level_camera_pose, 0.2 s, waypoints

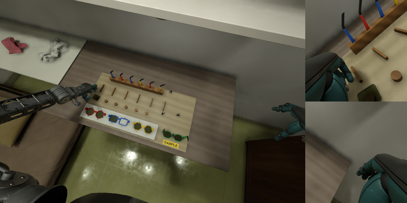R 477 480 99, 0 100 0, 30 0 96, 96, tips 15 -12 123, 21 106 124, 4 106 125, -13 107 122. L -396 767 344, 0 100 0, -45 0 -89, 27, tips 16 -18 106, 16 -76 107, 7 -44 74, -10 -40 66. Base. Head 17 69. Camera 822, 0 93 36, 100 0 0
R619620275500600500530500596096t500500500i500500500m500500500r500500500 L401692336500600500455500411027t500500500i500500500m500500500r500500500 B500500500 E500500

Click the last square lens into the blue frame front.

Lm500501500
